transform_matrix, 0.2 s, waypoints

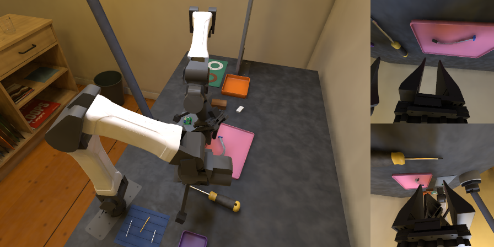R 252 -139 92, -24 61 -76, -93 -37 -1, 50. L 237 30 92, 62 -10 -78, 17 99 0, 30. Camera 411 -483 705, -34 62 -71, 88 48 0
right matrix: 0.290 -0.927 -0.237 0.252 -0.702 -0.375 0.606 -0.139 -0.650 -0.009 -0.760 0.092; gripper: 0.050
left matrix: -0.764 0.166 0.623 0.237 0.130 0.986 -0.103 0.030 -0.632 0.002 -0.775 0.092; gripper: 0.030

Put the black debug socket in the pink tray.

done
